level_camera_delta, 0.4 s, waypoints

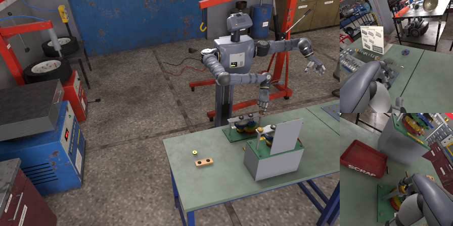R 587 1067 1402, -1 100 0, -29 0 -96, 71, tips 15 -12 123, 15 105 124, 7 43 74, -10 40 66, -21 39 59. L 925 874 1486, -16 94 -31, -90 -1 44, 30, tips 16 -16 107, 16 -78 108, 6 -43 74, -10 -40 66, -22 -39 59. Base. Camera 1230, -5 60 80, 100 9 0

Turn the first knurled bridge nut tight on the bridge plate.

R468500507500500500499t500500500i501500500m500500500r500500500l500500500 L499500499500500500501t500500500i500499500m500500500r500500500l500500500 B500500500
